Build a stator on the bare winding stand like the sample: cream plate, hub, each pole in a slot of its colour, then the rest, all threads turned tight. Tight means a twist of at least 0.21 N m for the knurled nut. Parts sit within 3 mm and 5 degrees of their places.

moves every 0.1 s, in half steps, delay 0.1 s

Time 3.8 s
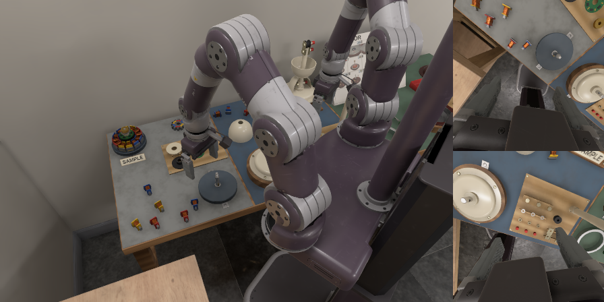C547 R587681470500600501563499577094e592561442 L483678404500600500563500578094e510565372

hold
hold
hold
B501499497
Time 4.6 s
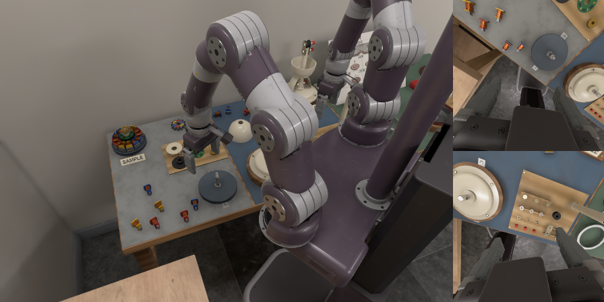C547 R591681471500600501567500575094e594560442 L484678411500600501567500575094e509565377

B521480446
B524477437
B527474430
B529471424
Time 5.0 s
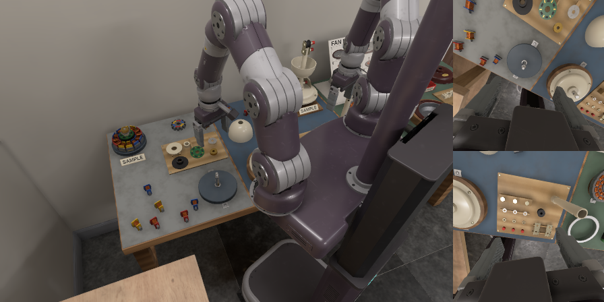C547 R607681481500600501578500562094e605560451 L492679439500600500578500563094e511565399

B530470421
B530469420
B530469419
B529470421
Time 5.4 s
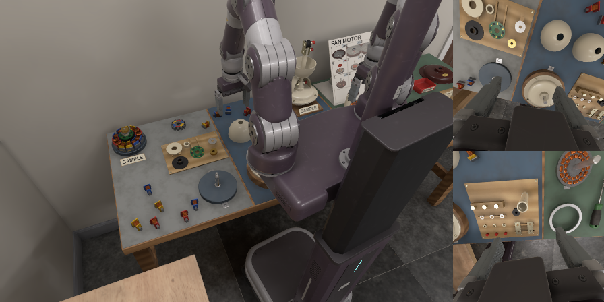C547 R632681490500600500590500543094e622560461 L510679476500600500590500543094e519565432

B528472425
B527474430
B525476436
B521479444
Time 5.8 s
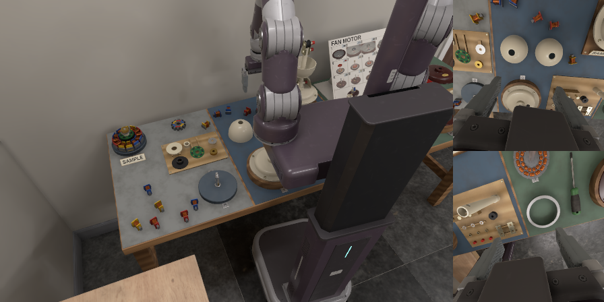C547 R656681492500600500597500522094e641560466 L534678505500600500597500522094e534565460

B517483454
B514487464
B510491475
B505495487
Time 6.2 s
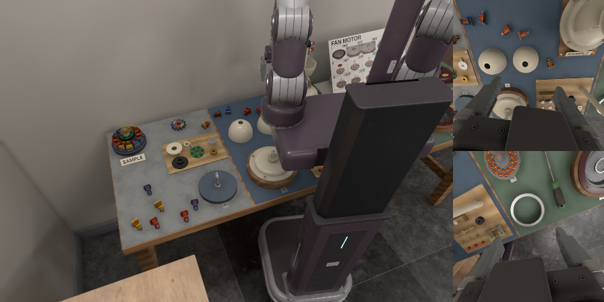C547 R671681491500600500600500510094e654560467 L552678519500600500600500510094e547565476

hold
hold
hold
hold
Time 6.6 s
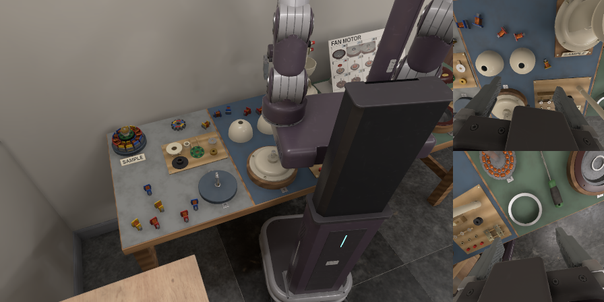C547 R672681490500600501600500508094e656560467 L553678520500600501600500509094e549565479

hold
E502500
E517502
E543506
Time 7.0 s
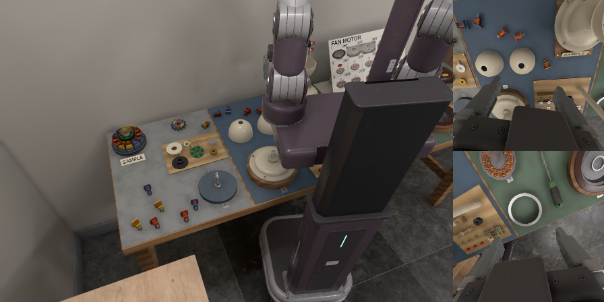C547 R672681491500600500600500508094e656560467 L553679520500600500600500509094e549565479

E576510
E607514
E632517
E649519
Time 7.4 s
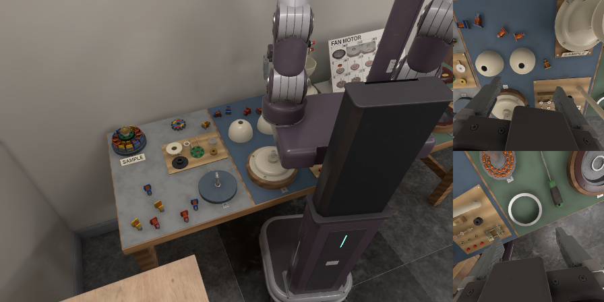C547 R672681490500600500600500508094e656560467 L553678520500600500600500509094e549565479

E656520
E652520
E637518
E613515
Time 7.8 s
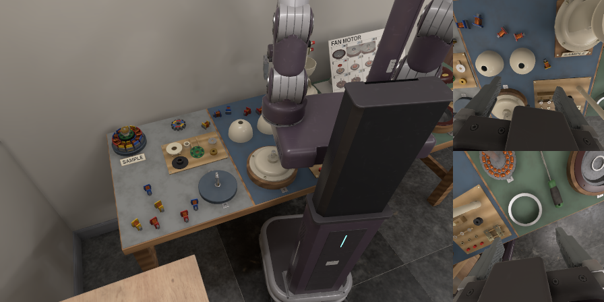C547 R672681490500600500600500508094e656560467 L553678520500600500600500509094e549565479

E581511
hold
hold
hold
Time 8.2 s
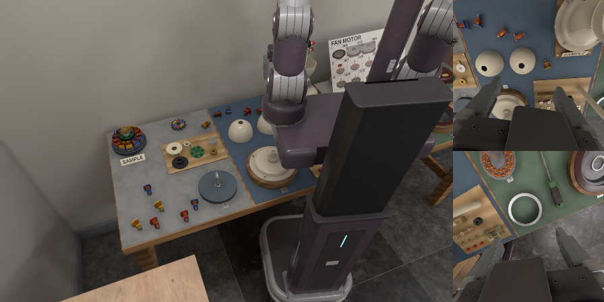C547 R672681490500600500600500508094e656560467 L553678520500600500600500509094e549565479

hold
hold
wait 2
L477498488500494500490
L450498480500488500500
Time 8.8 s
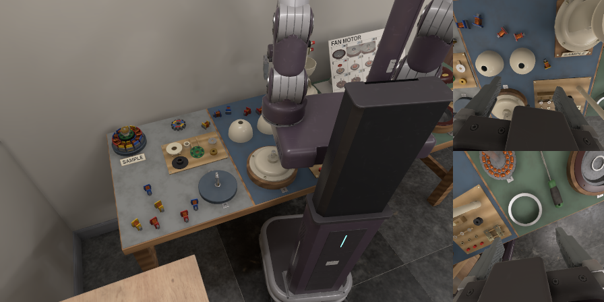C547 R672681490500600500600500508094e656560467 L553678520500600500600500509094e549565479

L417498467500482500500
L393500458500476500500
L376500453500472500500
L369498451500472500500
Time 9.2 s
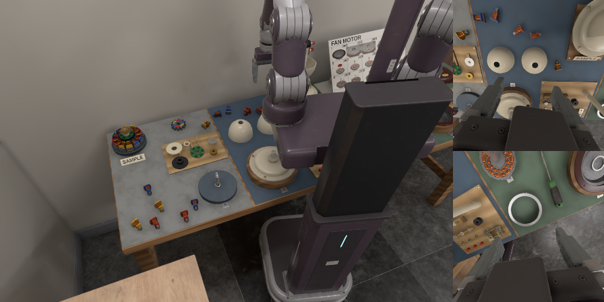C547 R672681490500600500600500508094e656560467 L538678515501600501598499521084e541563476

L369498449499472503500
L369500449499470503500
L369500451499470503500
L369498451499470503500
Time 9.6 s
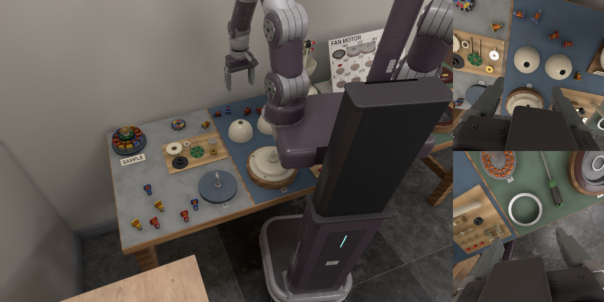C547 R672681490500600500600500508094e656560467 L510678505501600501591498541084e527563470

L369498449499470503500
L367500449499470503500
L369500451499470503500
L369500451497470503500
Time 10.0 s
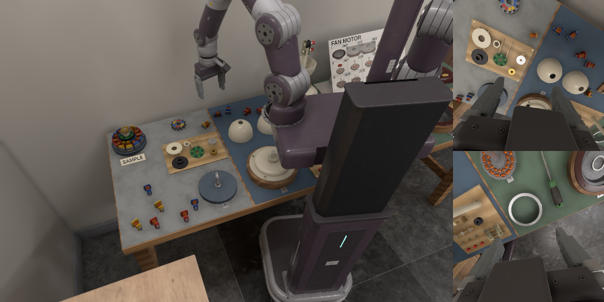C547 R672681490500600500600500508094e656560467 L483678495501600501580498559084e512565466

L367498451497470503500
L369502451499470503500
L383522455499474504500
L403546463499478504500
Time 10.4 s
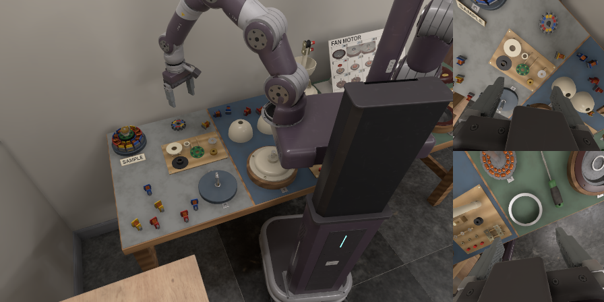C547 R672681490500600500600500508094e656560467 L455679485501600500566499575084e498572461

L438570475499486503500
L471584488
L492592496501498502500
L500592500
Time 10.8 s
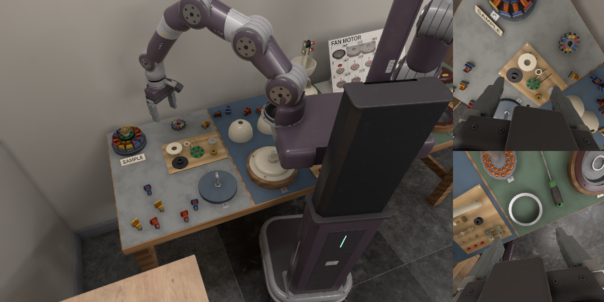C547 R672681490500600501600500508094e656560467 L441692479501600500557499582084e485585460

L502592499
L502592499
L502592499
L502588499
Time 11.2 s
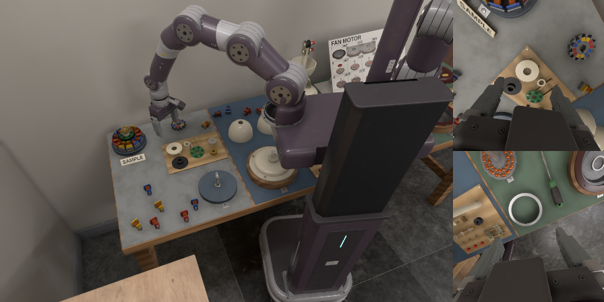C547 R672681490500600501600500508094e656560467 L441712479501600500557499582084e479599463

L504576499
L504556499
L502530499
hold
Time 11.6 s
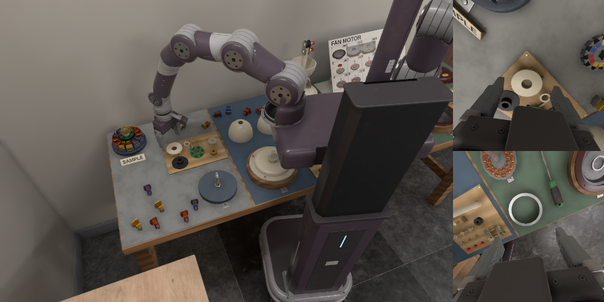C547 R672681490500600500600500508094e656560467 L441728479501600500557499582084e475612464

L504500499
hold
L504500499500498500500
L506508494498488501500
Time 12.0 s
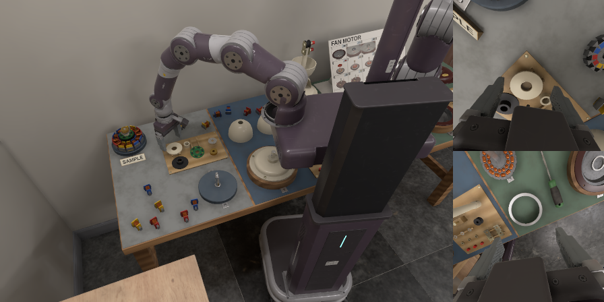C547 R672681490500600500600500508094e656560467 L441729479500600500557500582084e475613464

L513520490499478503500
L515528489501476502500
L512528490500480500500
L506516494500490500500
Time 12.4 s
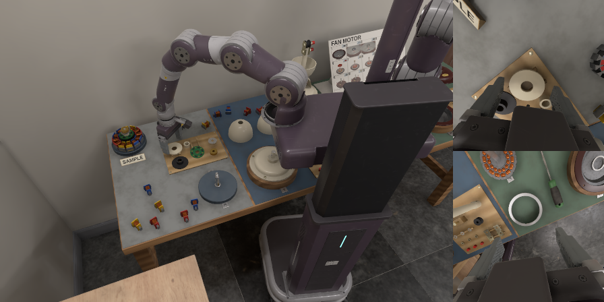C547 R672681490500600500600500508094e656560467 L443733478500600500546500589084e475615464

L503506497
L502500499
hold
L502498499500500500478
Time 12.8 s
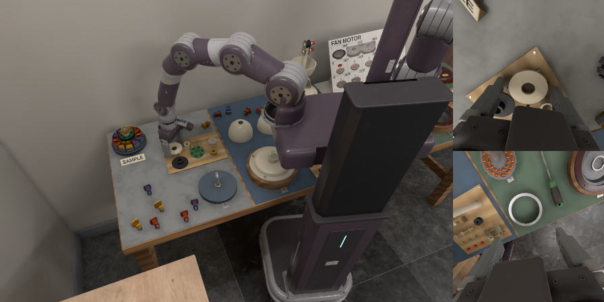C547 R672681490500600500600500508094e656560467 L443736477500600500542500591084e475617464

hold
hold
hold
L502494499
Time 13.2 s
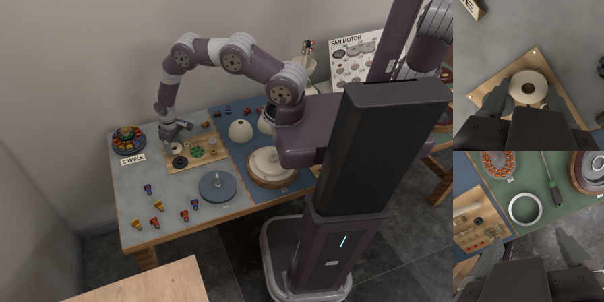C547 R672681490500600500600500508094e656560467 L444736477500600500542500591067e475618464

L502476499500500500493
L502454499500500500504
L503426497
L508408491
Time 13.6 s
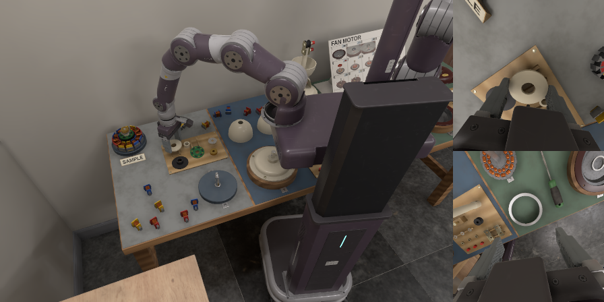C547 R672681490500600500600500508094e656560467 L444730477500600500542500591067e475613464

L527414471
L547436448
L562464430
L568486422
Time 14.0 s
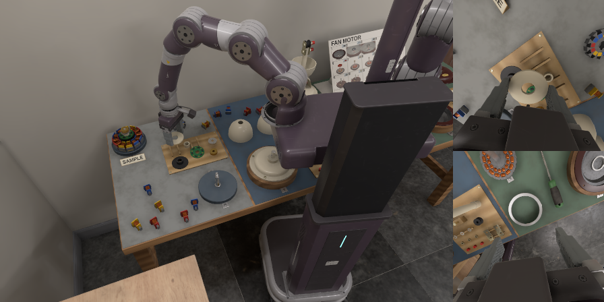C547 R672681490500600500600500508094e656560467 L450714470499600500542500591067e480597460

L571496419
L573498419
L573500419
L573500419
